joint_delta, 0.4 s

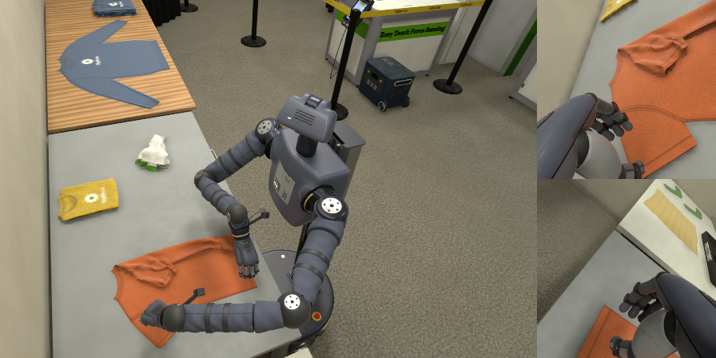R joints 53 8 -76 116 54 -75 9, 300 145 877, 0 0 -100, 2 100 0, 32, tips 15 23 124, 21 70 126, 4 70 125, -12 71 122, -27 73 109. L joints 83 45 -94 71 115 -52 -47, 631 228 882, 0 1 -100, -46 89 1, 40, tips 15 -19 124, 21 -75 126, 4 -75 125, -12 -75 122, -27 -78 109. Torso joints 662. Base. Camera 624 785 2026, -35 -63 -69, -91 42 8

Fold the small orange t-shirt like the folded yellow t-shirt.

R474486472459464538483501t500500500i500501500m500501500r500501500l500499500 L469490489488503542492501t500500500i500500500m500499500r500500500l500500500 B500500500
